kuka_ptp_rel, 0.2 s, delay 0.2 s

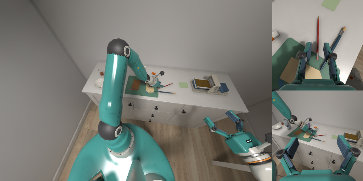R joints 5 11 132 89 57 32, 451 -50 312, 39 91 -14, 92 -39 2, 96. L joints 24 32 122 142 22 -6, 556 306 59, 70 -17 -69, -24 -97 0, 32. Torso joints 528. Camera 102 56 691, 33 44 -84, 80 -60 0

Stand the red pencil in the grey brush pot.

L: PTP_REL {A1 -0.24, A2 2.00, A3 -1.54, A4 1.04, A5 0.33, A6 -0.89}
